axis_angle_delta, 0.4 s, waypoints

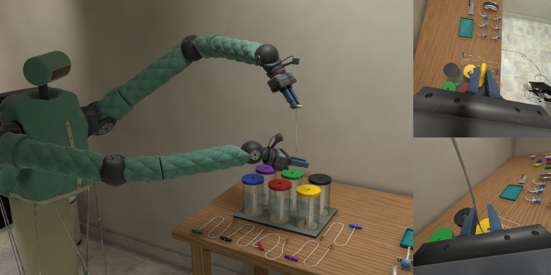R 1011 532 265, 58 76 -29, 79 -61 0, 24. L 988 504 495, 58 5 -81, 9 -100 0, 13. Camera 1930 -906 922, -67 67 -31, 72 70 -4

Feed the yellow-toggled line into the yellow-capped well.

right position: 0.0 0.0 0.0; rotation: 0.54 -0.78 -0.33 0.1
left position: -0.1 -0.1 1.4; rotation: -0.30 -0.95 0.01 0.7; gripper: 0.0
